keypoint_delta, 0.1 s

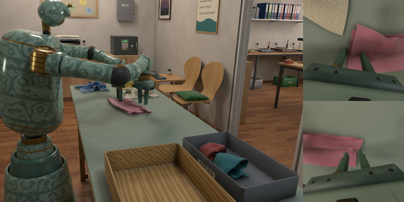R -36 406 1398, -1 100 2, 79 2 -61, 30. L -186 454 1609, 4 99 -10, 32 -10 -94, 43. Base. Camera 469, 1 28 96, 100 -2 0

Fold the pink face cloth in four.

R503496501497499495504499506 L500505499501499498498499506 B500500500
